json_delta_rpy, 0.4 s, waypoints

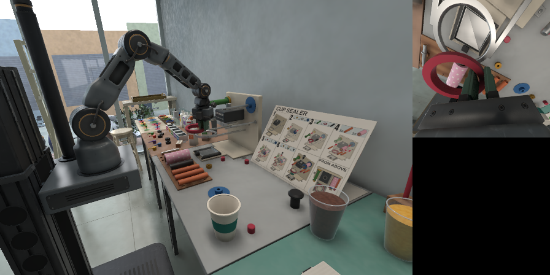R 537 114 185, 3 6 -100, 64 -77 -3, 15. Base. Camera 151 -766 452, 39 87 -32, 90 -43 -7

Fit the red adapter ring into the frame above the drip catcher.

{"arm": {"position": {"x": 53.5, "y": 18.0, "z": -7.7}, "rotation": {"roll": -4.2, "pitch": 1.3, "yaw": -10.3}, "grip": 0.08}}
